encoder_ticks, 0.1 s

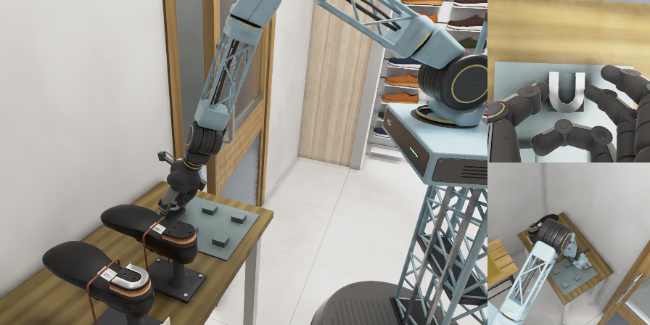R joints -6 56 0 105 73 -14 41, 802 19 38, 41 -18 -89, -35 -94 3, 46, tips 0 -38 176, 30 51 178, 0 31 179, -30 -25 119. Torso joints 606. Camera 514 920 648, 7 -89 -45, -100 -9 3
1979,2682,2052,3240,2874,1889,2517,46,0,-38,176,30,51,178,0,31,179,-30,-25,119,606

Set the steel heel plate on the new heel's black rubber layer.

1979,2682,2052,3240,2874,1889,2517,30,0,-27,174,30,51,178,0,15,174,-30,-25,119,606
